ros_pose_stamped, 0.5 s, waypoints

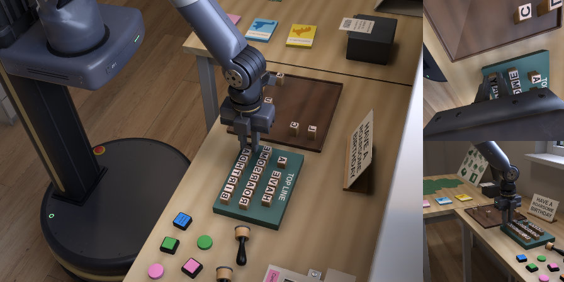R 560 -114 39, 0 0 -100, 100 -1 0, 17. Base. Camera 850 -839 869, -33 62 -72, 92 37 -10
pose: {position: {x: 0.5598, y: -0.1140, z: 0.0394}, orientation: {x: 0.710, y: 0.704, z: 0.002, w: 0.001}}
gripper: {position: 0.0168}
base: {forward: 0.0000, left: 0.0000, turn_left: 0.000}

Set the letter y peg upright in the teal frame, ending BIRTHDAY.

pose: {position: {x: 0.5599, y: -0.1139, z: 0.0386}, orientation: {x: 0.710, y: 0.705, z: 0.003, w: 0.002}}
gripper: {position: 0.0298}
base: {forward: -0.0001, left: 0.0000, turn_left: 0.000}
